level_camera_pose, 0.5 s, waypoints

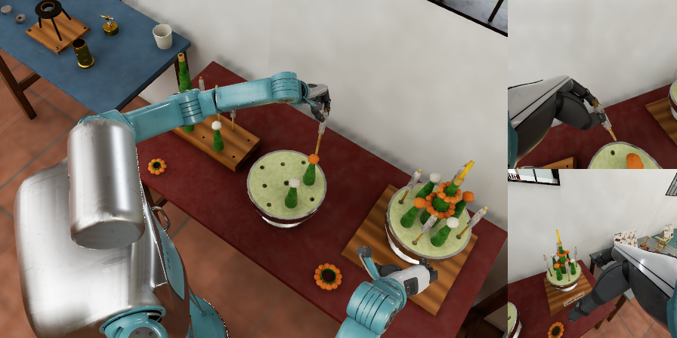R 311 981 351, -2 82 58, 100 0 4, 96, tips 15 -12 123, 21 106 124, 4 106 125. L 213 1138 865, 31 93 -17, -47 -1 -88, 1, tips 20 -32 124, 23 -55 125, 5 -40 64. Camera 1533, 1 86 51, 100 -1 0
R578745338498582558600500504096t500500500i500500500m500500500 L553785466531593483453499412001t500500500i500500500m500500500

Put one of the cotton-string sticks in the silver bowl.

L560788440531593483452500412000t501487496i498510496
